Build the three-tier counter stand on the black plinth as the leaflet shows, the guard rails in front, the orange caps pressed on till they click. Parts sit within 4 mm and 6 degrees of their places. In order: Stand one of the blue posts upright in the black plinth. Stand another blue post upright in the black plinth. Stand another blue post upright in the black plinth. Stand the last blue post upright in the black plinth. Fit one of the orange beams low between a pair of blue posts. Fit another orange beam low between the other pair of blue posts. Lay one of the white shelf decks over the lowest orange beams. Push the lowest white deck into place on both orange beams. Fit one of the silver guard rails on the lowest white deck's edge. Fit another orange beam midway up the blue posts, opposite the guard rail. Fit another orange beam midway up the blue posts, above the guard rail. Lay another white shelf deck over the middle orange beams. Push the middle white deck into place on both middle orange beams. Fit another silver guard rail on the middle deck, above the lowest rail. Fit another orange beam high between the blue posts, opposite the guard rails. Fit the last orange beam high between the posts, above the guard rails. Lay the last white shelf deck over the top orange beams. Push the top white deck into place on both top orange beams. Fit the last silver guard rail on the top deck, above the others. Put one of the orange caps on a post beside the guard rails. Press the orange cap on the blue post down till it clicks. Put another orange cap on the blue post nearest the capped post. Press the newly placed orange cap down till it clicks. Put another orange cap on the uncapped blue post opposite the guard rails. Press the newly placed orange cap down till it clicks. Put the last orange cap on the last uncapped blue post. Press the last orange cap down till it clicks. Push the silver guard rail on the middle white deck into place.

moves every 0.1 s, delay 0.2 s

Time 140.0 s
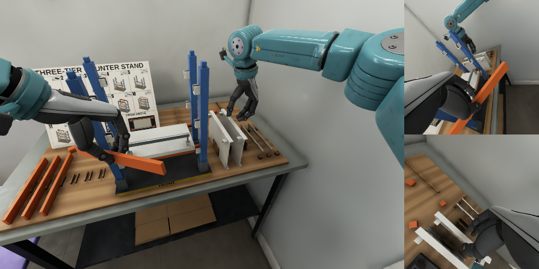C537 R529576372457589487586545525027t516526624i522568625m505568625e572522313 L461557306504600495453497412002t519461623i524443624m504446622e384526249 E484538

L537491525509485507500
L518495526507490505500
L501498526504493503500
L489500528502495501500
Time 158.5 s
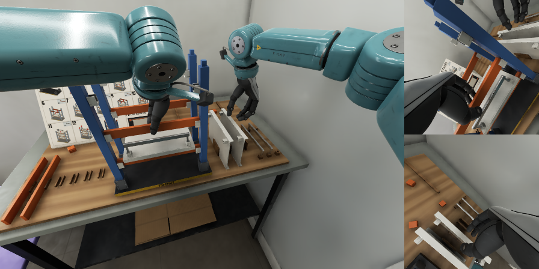C537 R529576371457589487586545525027t516526624i522568625m505568625e572522313 L471561333470595498514502401022t516471623i522433625m504435624e425513274 E484538

L500499500i499500500
L500494500
L500486500
L499475500499501499500
L498464500499502498500
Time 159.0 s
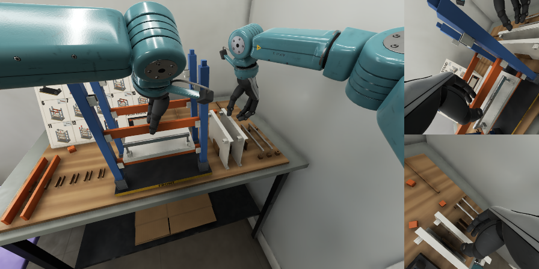C537 R529576371457589487586545524027t516526624i522568625m505568625e572522313 L471559333470595498514502401025t515473624i521433625m504433625e425513274 E484538

L493453499498504497500
L487446497497506495500e490481485
L477444496496508493500e483483483
L469447496496510491500e477489483
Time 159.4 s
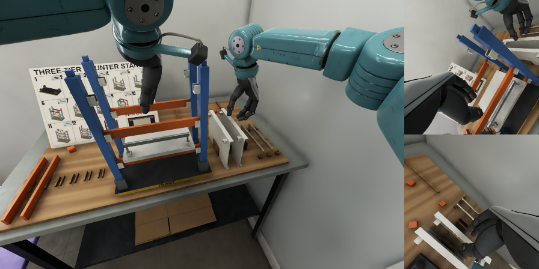C537 R529576371457589487586545524027t516526624i522568625m505568625e572522313 L470543333473596497510500401025t515473624i521433625m504433625e424508271 E484538

L458455496496513488500e469497484
L450464497496515486500e464505484
L442479499498518483500e457517485
L439495502500520481500e455527486
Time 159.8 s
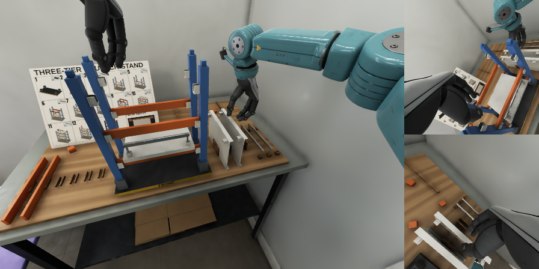C537 R529576371457589487586545524027t516526624i522568625m505568625e571522313 L455522331488599494493494400025t515473624i521433625m504433625e415503264 E484538

L439512504504521481500
L442525506508520484500
L448536507512518488500
L455543507514516493500
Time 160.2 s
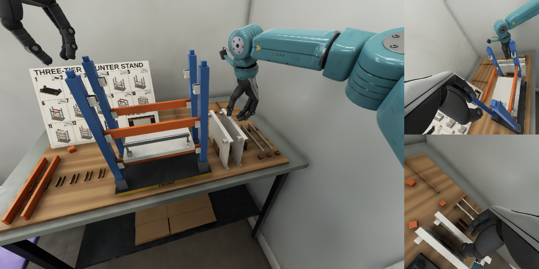C537 R529576371457589487586545525027t516526624i522568625m505568625e572522313 L431522332513599497464502407025t515473624i521433625m504433625e396514258 E484538

L460548505515515499500
L464550504516515503500
L467552502515514507500e484532482
L469553501514514510500e488527484
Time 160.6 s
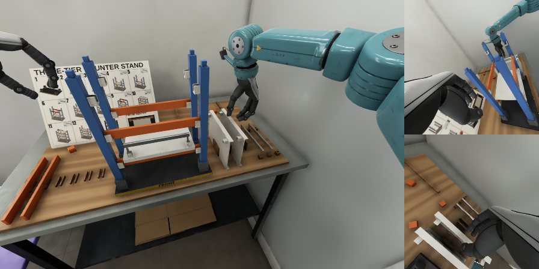C537 R529576371457589487586545525027t516526624i522568625m505568625e572522313 L413540335522597513444524420025t515473624i521433625m504433625e383533251 E484538

L470554498511515513500e492523486
L470554496509516514500
L469554493507516515500
L469553491505515515500
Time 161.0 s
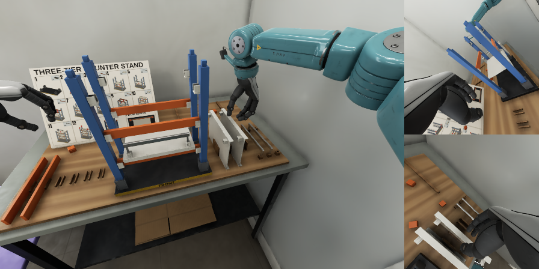C537 R529576371457589487586545525027t516526624i522568625m505568625e572522313 L399563335512595528425527439025t515473624i521433625m504433625e378546244 E484538

L470552489503514514500
L472551488501513513500
L476549488500512512500
L482543490500510510500
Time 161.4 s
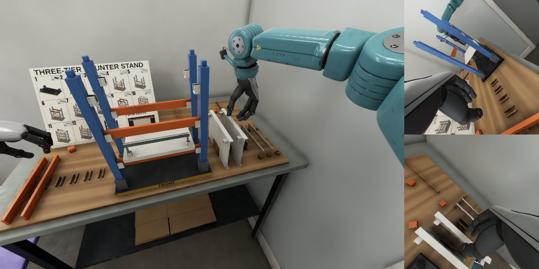C537 R529576371457589487586545525027t516526624i522568625m505568625e572522313 L384588331498594533409511461025t515473624i521433625m504433625e377555241 E484538

L489532494500508507500
L495520497499505505500e502503502
L499509499e500498501
L500502500500500501500
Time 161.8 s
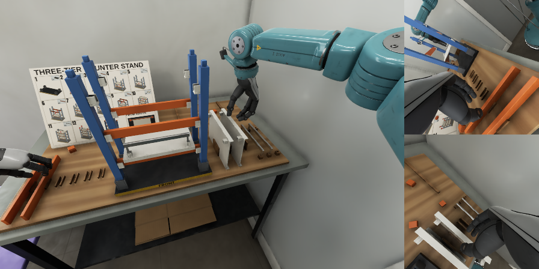C537 R529576371457589487586545525027t516526624i522568625m505568625e572522313 L378601328492594533404502472025t515473624i521433625m504433625e377559241 E484538

L500500500
hold
R500501500
R499504499
R497509499
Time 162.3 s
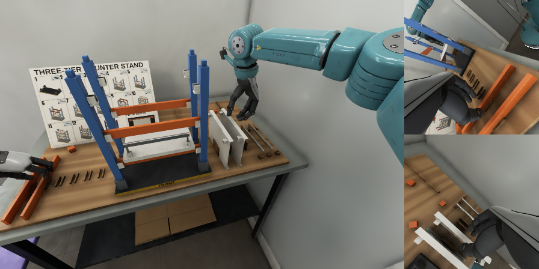C537 R529576371457589487586545525027t516526624i522568625m505568625e572522313 L378603327490594533404500472025t515473624i521433625m504433625e377559241 E484538

R496513499
R495515499
R495514499
R496512499
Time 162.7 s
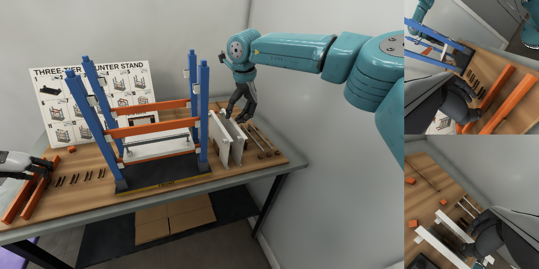C537 R528579371457589487586545525027t516526624i522568625m505568625e572523313 L378603327490594533404500472025t515473624i521433625m504433625e377559241 E484538

hold
R499502500
hold
hold
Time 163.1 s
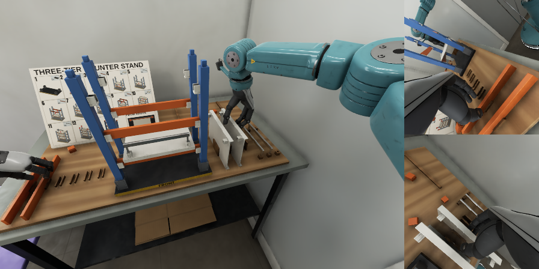C537 R526584371457589487586545524027t516526624i522568625m505568625e571525314 L378603327490594533404500472025t515473624i521433625m504433625e377559241 E484538

Rt500508500i500495500m499493500
Rt501515498i500488497m500489496
Rt503523492i500488497m500489495
Rt504523491i500488496m501489495
Rt504521489i500489495m501490494
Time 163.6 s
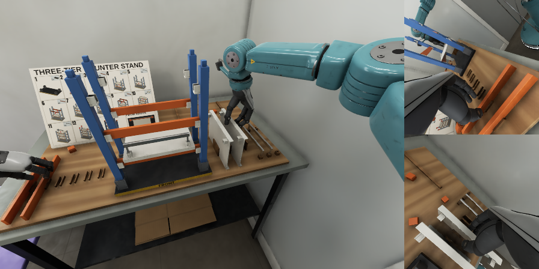C537 R526584371457589487586545525003t517540622i522558623m504558622e571525314 L378603327490594533404500472025t515473624i521433625m504433625e377559241 E484538

Rt503521488
Ri499489495m500490494
hold
hold
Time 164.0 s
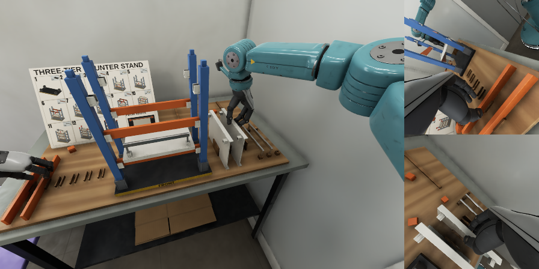C537 R526584371457590487586544525000t518542621i523557622m505558621e571525314 L378603327490594533404500472025t515473624i521433625m504433625e377559241 E484538

R499493499
R499486499m500492497
R499478500
R500475500500500501500
R500477500
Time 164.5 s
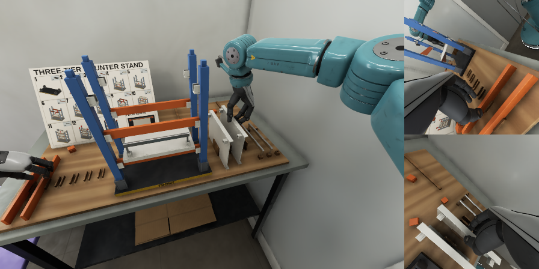C537 R526580371458590487586544525000t518542620i524556622m505558620e571524313 L378603327490594533404500472025t515473624i521433625m504433625e377559241 E484538

R499482500
R499490500
hold
Ri498491496
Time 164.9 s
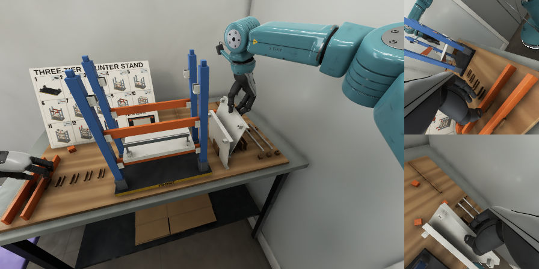C537 R526572371457589487586545525000t518544620i524557622m505557621e570521313 L378603327490594533404500472025t515473624i521433625m504433625e377559241 E484538

hold
R501499499
R502494497502502499500
R505488493505504497500
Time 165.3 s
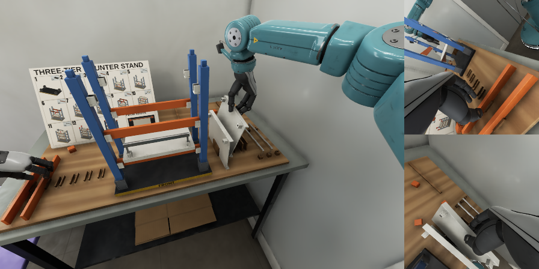C537 R526572371457589487586545525000t518544620i523557622m505557621e570521313 L378603327490594533404500472025t515473624i521433625m504433625e377559241 E484538

R511484480509508495500
R517484464513512494500e537475480
R518486451517516493500e539475476
R513488443519519493500e531479477
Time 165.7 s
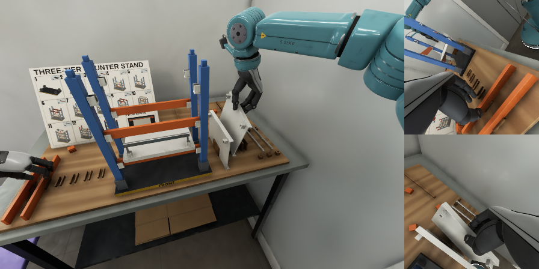C537 R529567365461592500590538521000t518544620i523557622m505557621e575517310 L378603327490594533404500472025t515473624i521433625m504433625e377559241 E484538

R503489442520521495500e515480482
R495488445520522498500e499478486
R486487448519522502500e486477490
R479485450518522505500e474474491
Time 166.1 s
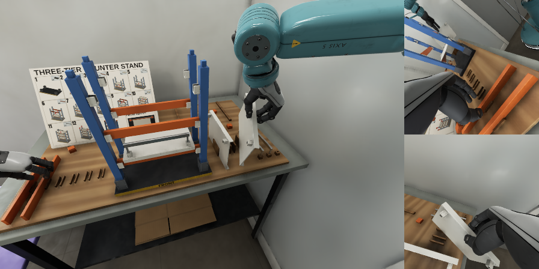C537 R533561341474588540596527502000t518544619i523558622m505557621e587505300 L378603328490594533404500472025t515473624i521433625m504433625e377559241 E484538

R472482454516523509500e465473491
R466480457514523512500e461473489
R459478462511521517500e461475486
R454476466509519520500
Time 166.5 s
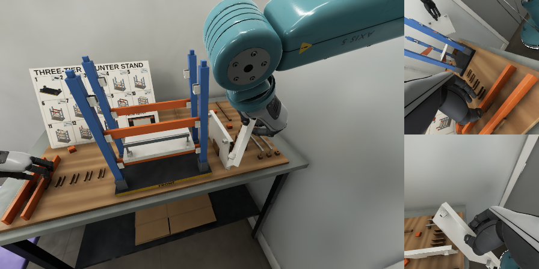C537 R525555325482574565591538482000t518544619i523558622m505557621e579497297 L378603328490594533404500472025t515473624i521433625m504433625e377559241 E484538

R450474471505517523500
R448473476502515525500
R446472482499513527500e477496495
R446472487497512527500e480501501
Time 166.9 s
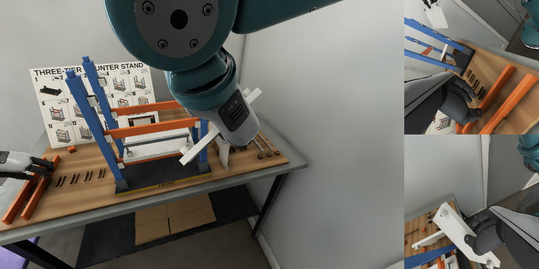C537 R506544312482560578568565466000t518544619i523558622m505557621e564487291 L378603328490594533404500472025t515473624i521433625m504433625e377559241 E484538

R450474493495509526500
R457478498495507524500
R472487501497504519500
R485498505500502513500
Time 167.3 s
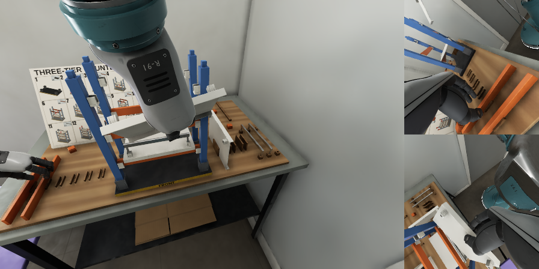C537 R483532307472555579530583453000t518544619i523558622m505557621e554487289 L378603328490594533404500472025t515473624i521433625m504433625e377559241 E484538

R493509510507501508500
R495517515513500506500e502505505
R495521516517499505500e499508509
R495522517517500505500e496507507
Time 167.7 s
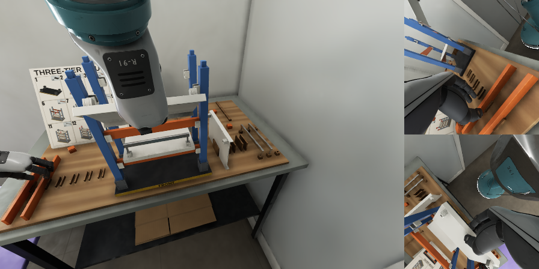C537 R478533310467546582517589457000t518544619i523558622m505557621e555487290 L378603328490594533404500472025t515473624i521433625m504433625e377559241 E484538

R495521516517500505500e493504503
R495521515517500504500e491507506
R496520515517499505500e489511510
R496521515517500505500e486511509
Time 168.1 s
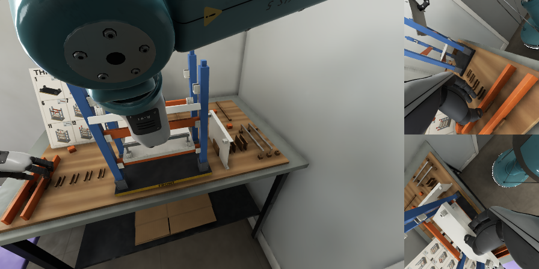C537 R476541317464522591511597480000t518544619i523558622m505557621e554490293 L378603327490594533404500472025t515473624i521433625m504433625e377559241 E484538

R496520515518500505500
R495519514517500505500
R496515511513500504500
R498510507509499502500
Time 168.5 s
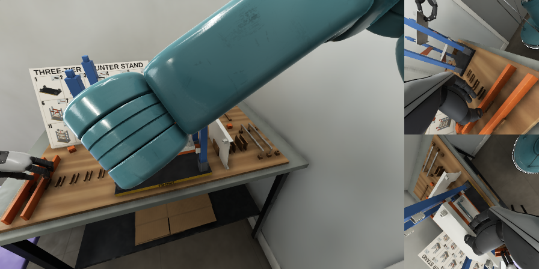C537 R474549324463496593504600506000t518544619i523558622m505557621e548494296 L378603327490594533404500472025t515473624i521433625m504433625e377559241 E484538

R499504504505499501500
hold
hold
hold
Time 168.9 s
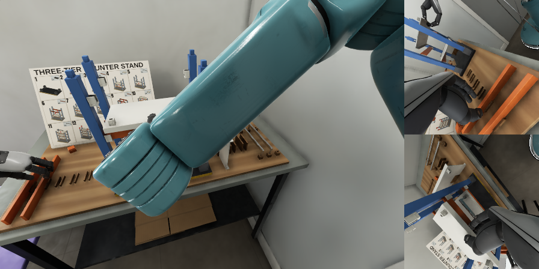C537 R473552327463485592500599517000t518544619i523558622m505557621e543497298 L378603327490594533404500472025t515473624i521433625m504433625e377559241 E484538

hold
hold
R501500500
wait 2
R500499500
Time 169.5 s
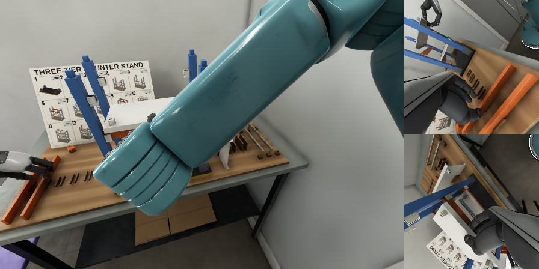C537 R473552327463485592500599516000t518544619i523558622m505557621e543497298 L378603327490594533404500472025t515473624i521433625m504433625e377559241 E484538

hold
R500500501501500500500
R501505503505497501500
R501511505509494502500
R501513506511493503500e498514511
R501512506510493503500e501520515
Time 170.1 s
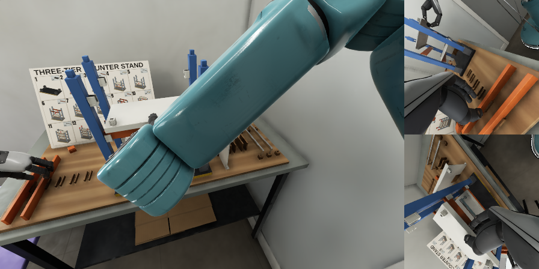C537 R473553327462482591500598519000t518544619i523558622m505557621e543498298 L378603328490594533404500472025t515473624i521433625m504433625e377559241 E484538

R501509504506495502500
R501506501
R500504500501500500500
R499504500
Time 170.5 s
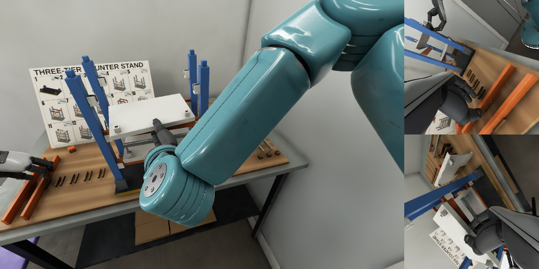C537 R474558329454470584494595531000t518544619i523558622m505557621e543504303 L378603327490594533404500472025t515473624i521433625m504433625e377559241 E484538

hold
R500500500
hold
hold
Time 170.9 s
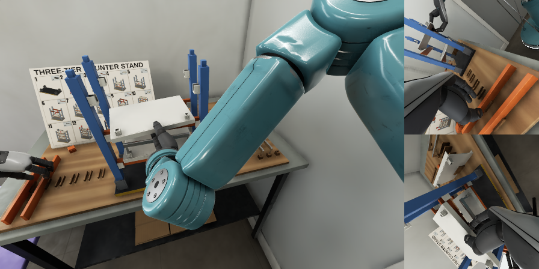C537 R473559329454469583494595532000t518544619i523558622m505557621e542505303 L378603327490594533404500472025t515473624i521433625m504433625e377559241 E484538

Rt500499499i500499500m500499500
Rt498486503i500499500m500499500
Rt497481504m500499500
Rt498482503m500501500
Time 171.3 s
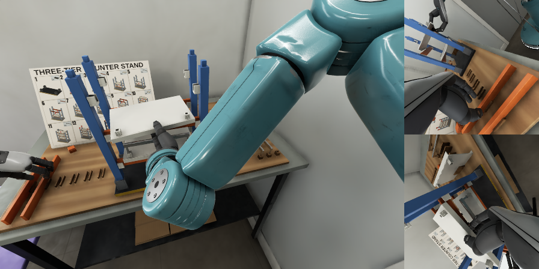C537 R473559329454469583494595532001t518542620i523558622m505557621e542505304 L378603327490594533404500472025t515473624i521433625m504433625e377559241 E484538

Rt497480502i500501500m500501500
Rt497481501
Rt498487501
Rt499494500
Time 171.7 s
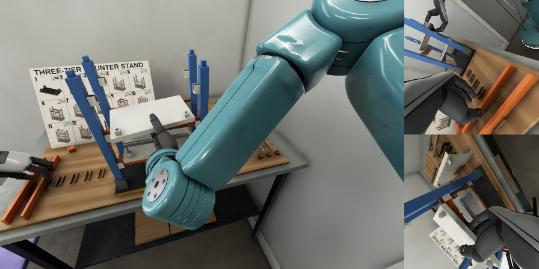C537 R474559329454469583494595532024t515518624i523558622m505557621e542505304 L378603327490594533404500472025t515473624i521433625m504433625e377559241 E484538

hold
hold
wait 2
R500505500
R500509499
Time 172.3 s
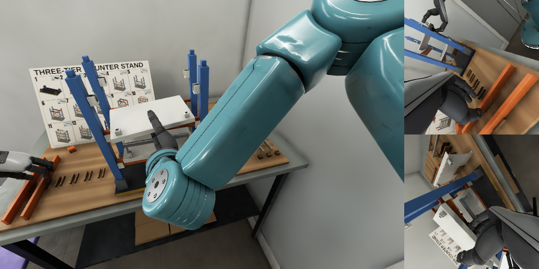C537 R473559329454469583494595532033t513509624i523558622m505557621e542505304 L378603327490594533404500472025t515473624i521433625m504433625e377559241 E484538

R500511500i500499500
R500511500t499498500e498513507
R500509499t499495500e500514508
R501506498t499493500e502511507
